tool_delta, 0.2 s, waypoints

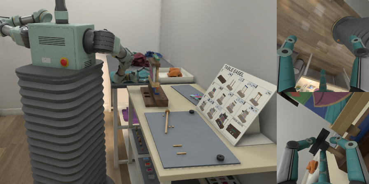R 97 450 1664, 99 -14 -8, 14 99 -3, 43, tips 0 -30 146, 26 15 146, -25 14 146. L -609 290 1610, 0 100 -1, 94 0 -33, 142, tips 0 82 146, 72 -41 146, -72 -41 146. Base. Camera 571, 1 33 94, 100 -2 0

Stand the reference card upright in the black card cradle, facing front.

R500498486491500500501t500500500i500500500m500500500 L500500500t500500501i499500500m500500500 B500500500
